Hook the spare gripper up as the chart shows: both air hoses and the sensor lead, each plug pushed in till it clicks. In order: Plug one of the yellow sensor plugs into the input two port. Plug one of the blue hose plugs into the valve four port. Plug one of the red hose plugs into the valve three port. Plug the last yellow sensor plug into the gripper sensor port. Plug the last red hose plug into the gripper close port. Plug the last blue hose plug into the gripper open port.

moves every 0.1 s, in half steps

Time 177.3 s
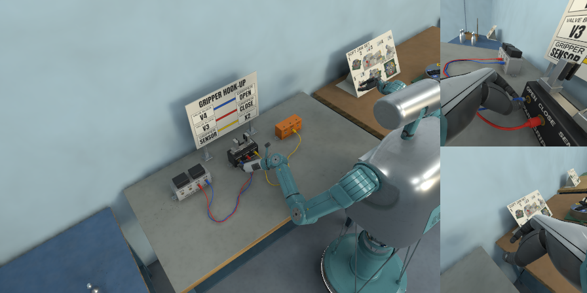C546 R653765592431557544553500585015t515526624i515568626m506543574e724784523 L486810515457557570586500552002t518465624i516440625m506455563e548797426

Lt500502500i500498500
Lt500502500i500498500
L500502500t500505500i500495500m500500502
L502504500502498502500t498505500i499497500m500499504
L504506498504496502500m500501506
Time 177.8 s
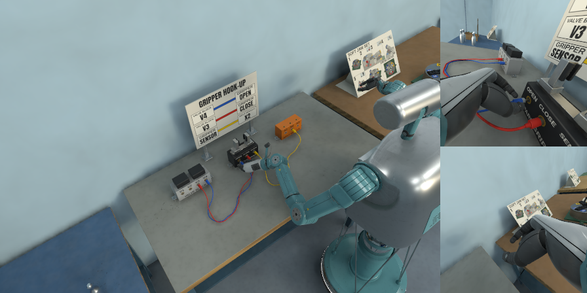C546 R653765592431557544553500585015t515526624i515568626m506543574e724784523 L486811515457557570585501552009t518470625i516436626m506455565e548797426

L504506498t498501500m500503506
L502502500t498500500m500501506
Lm500500505
L500500500
Lt500496500i501503500m500500503
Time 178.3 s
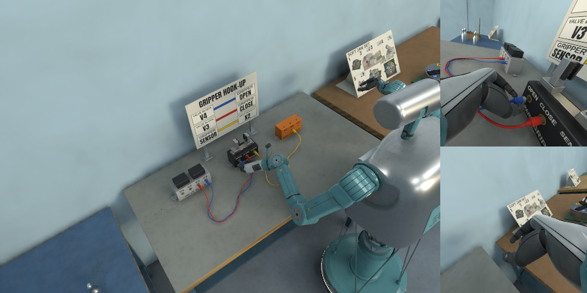C546 R653765592431557544553500585015t515526624i515568626m506543574e724784523 L487811515456556570585500553010t515471625i515436626m507456573e549798426

L500500500500498500500t500494500i501506500
Lt500494500
L500500502498498500500t500494500i501506500
Lt500499499i500502499
Lt501486495i502514495m500500498
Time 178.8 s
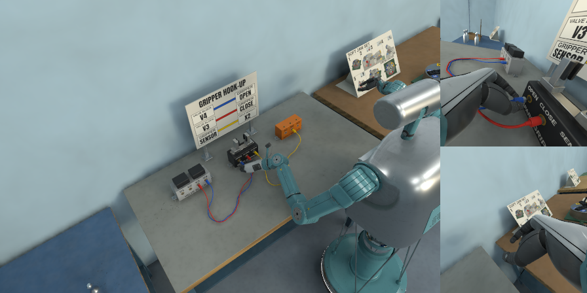C546 R653765592431557544553500585015t515526624i515568626m506543574e723784523 L487811515455556569584501554003t515466625i516440626m507457575e549798427

L498500500t503474489i505526488m500500497
Lt504465483i507534482
Li507533482m500500497
Lm500500497
Lm500500497
Lm500500497
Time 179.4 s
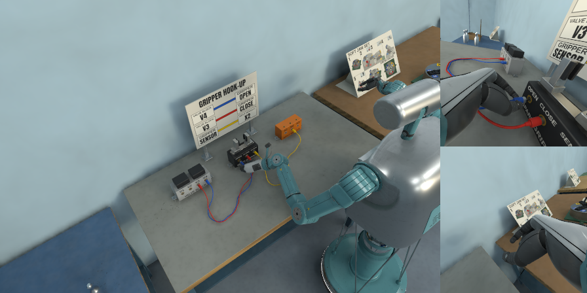C546 R653765592431557544553500585015t515526624i515568626m506543574e724784523 L486811515455556569584501554000t515464624i516442625m507456569e549798427

L500500502
Lm500500497
L498498506
L499498508m500500497
L499500510
L497500512m500500497
